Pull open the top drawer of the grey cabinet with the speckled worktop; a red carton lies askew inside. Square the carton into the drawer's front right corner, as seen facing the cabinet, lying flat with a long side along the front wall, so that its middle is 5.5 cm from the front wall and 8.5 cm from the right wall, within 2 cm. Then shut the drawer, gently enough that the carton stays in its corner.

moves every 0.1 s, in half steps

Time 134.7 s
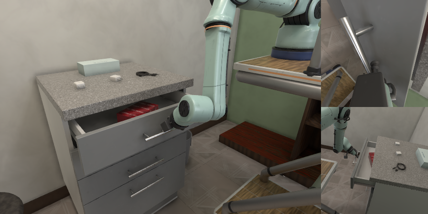C523 R504590409455568558459427554040e557477424

R570502411498500498500e526512453
R572504411498500496500e526514455
R572502413e529514451
R572502411498500498500
R570502411498500498500
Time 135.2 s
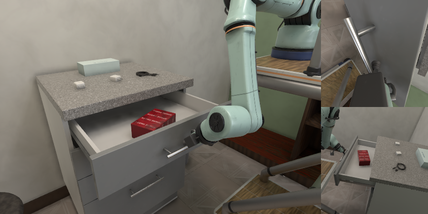C523 R522591385457571556457429556040e564479411

R570502413498500496500
R566502417
R557502428498500498500
R543502446
R527500467e513514485
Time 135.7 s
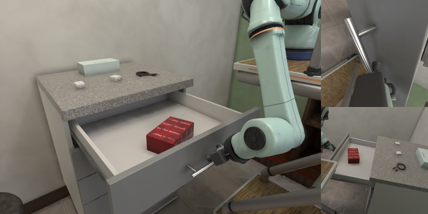C523 R538591365458573554455432558040e573483400

R513500485
hold
hold
R504486496
R505470493498502500500
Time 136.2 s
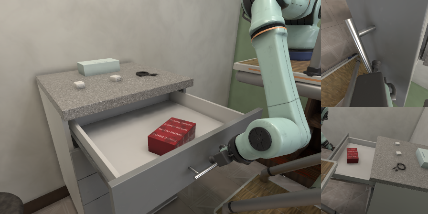C523 R539589363459573554456432558040e573483399

R509452491496502498500
R513438487491504495500
R509418489483508490500
R502406496474510484500
R487418511470512481500e463420576
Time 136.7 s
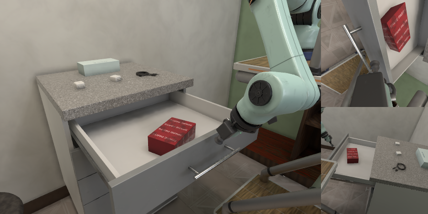C523 R540572361467583546454444569040e571465407

R470438527470512481500e456438589
R450466545470512483500e453458593
R437488558468512481500e451478599
R428502565468512481500e450494605
R426508567470512483500e452508605
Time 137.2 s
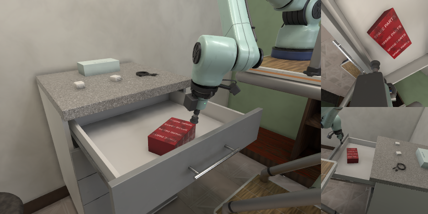C523 R523564376489598518457479588040e558455433

R428510567472510483500
R436508561474510484500
R454504543481508490500
R474502525487504493500
R489500511
